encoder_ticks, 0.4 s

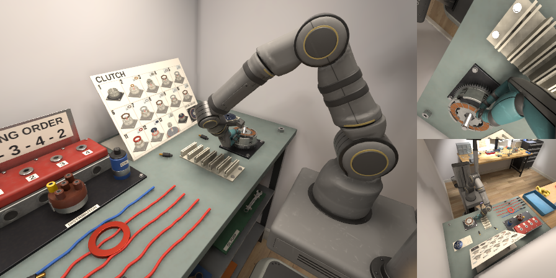R joints -16 27 -4 111 -47 65 -40, 410 -90 72, -10 -99 -14, 8 13 -99, 0, tips 13 33 105, 14 47 106, 5 38 53. Torso joints 493. Base. Camera 121 536 452, 48 -72 -51, -82 -57 3
1872,2354,2004,3315,1508,2787,1589,0,13,33,105,14,47,106,5,38,53,493,0,0,2048

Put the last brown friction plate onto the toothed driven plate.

1865,2348,2009,3312,1515,2800,1588,5,13,27,104,13,53,106,5,37,57,493,0,0,2048
